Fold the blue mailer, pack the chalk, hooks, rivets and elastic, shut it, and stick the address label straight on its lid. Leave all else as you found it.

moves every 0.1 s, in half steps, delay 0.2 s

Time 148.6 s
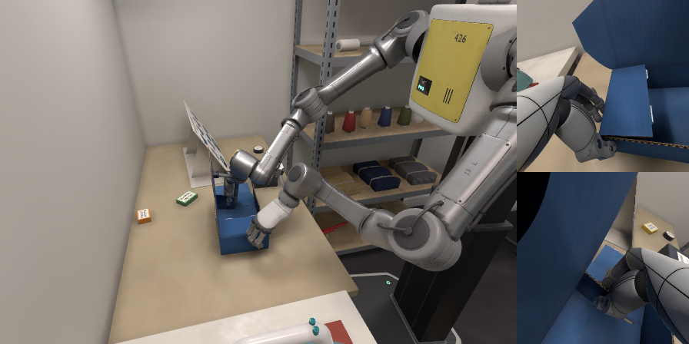C531 R471668470486598487478510597000t517543634i523557636m507555634r488552631e548584505 L502660415487597520576497565043t513482634i524419635m506427634r489428632e581602351

Rt501521492 L501500502499514503500t500498500i501503500m500497501r500497500
Rt501521492 L501498497499530503500t500501500i501498500m500491500r500490500
Rt501521492 L500498494499538503500t499503500i501494500m500486500r500487500e494474453
Rt501521492i499484494m500497499 L499498492498538505500i501494500m500488500r500487500
Rt501521492 L494496492499538507500t500502500i501494500m500494500
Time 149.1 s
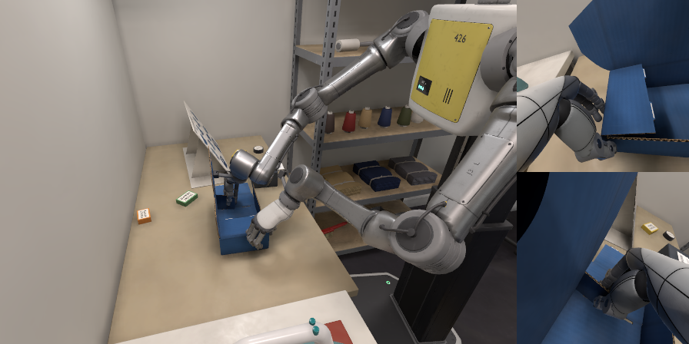C531 R471668470486598487478510597000t517543634i523557636m506555633r488552631e548584504 L502660415488597520582499557047t513484634i524418636m506423635r489424632e581600347

Rt502521491 L487496490499536507500
Rt502521491 L479496491499524507500i502496500
Rt502521491 L474494495499512507500t500499500i502496500e488486492
Rt502521491 L473494498497500508500e486494508
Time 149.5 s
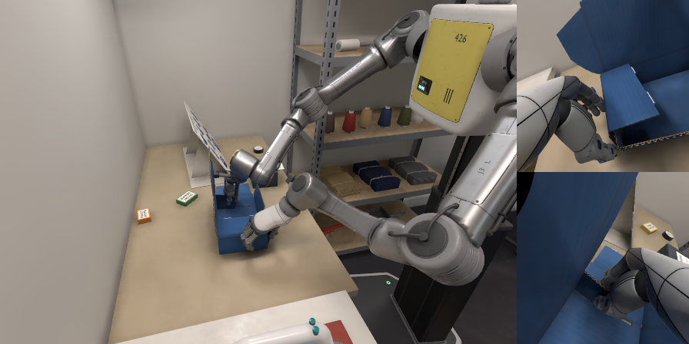C531 R471668471486598487478510597000t517543634i527557637m506556634r488552631e548584505 L501659412489597521595504532058t512487634i524413636m506412635r489412632e580595338

Rt502521492 L474492504495490509500e488506524
Rt502521492i494483493 L479490506486488514500e488510535
Rt502521491i494484493 L486490508475492519500i502497499e485510538
Rt502521491 L489492509475502517500
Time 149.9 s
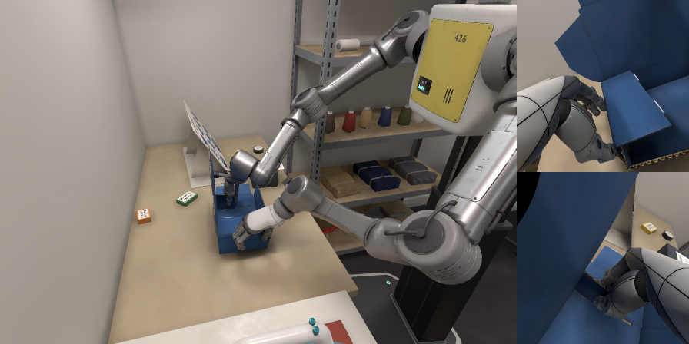C531 R471668471487598487479510597000t517543634i527557637m506556634r488552631e548584505 L496658411485597519595509529058t513486634i524412635m506412635r489411632e578594339

Rt502521491 L488494513480514515500i501499500
Rt502520492 L490496513487524512500
Rt501520492i498482493 L491496515492532507500
Rt501520492 L493498514496538506500e488474475
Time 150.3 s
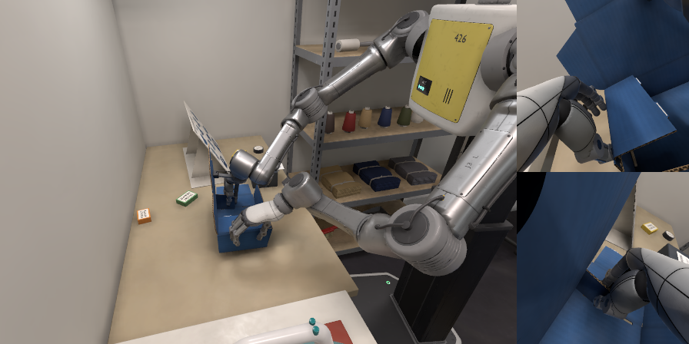C531 R471668470487598487478510597000t517544633i523559637m506556634r488552631e548584504 L492656412472596503593526525059t512487634i525411635m506412635r489411632e575594343

Rt501519492i498482493 L496498517498540505500e487472473
Rt502519492 L499498518497540503500e488474477
Rt502519492 L500500522499540503500e490476480
Rt502519492i497479492 L501500523499542503500e489478483
